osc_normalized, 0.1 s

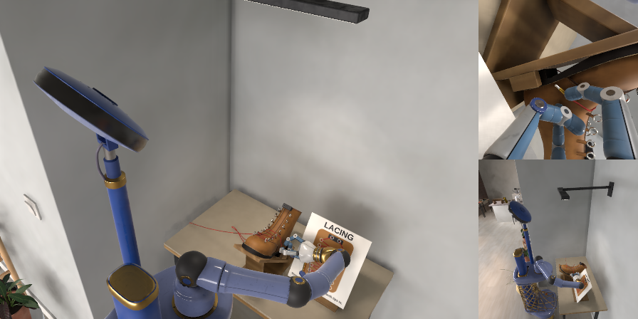R 502 -85 929, -11 94 -34, -5 33 94, 28, tips 0 27 99, 16 10 132, -17 10 133. Base. Camera -517 -618 2174, 65 50 -57, 62 -79 2

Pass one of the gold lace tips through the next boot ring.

[0.000, 0.000, 0.000, 0.000, 0.000, 0.000, 0.61, 0.000, 0.002, 0.007, 0.000, 0.000, 0.000, 0.000, 0.000, 0.000, 0.000, 0.000, 0.000]
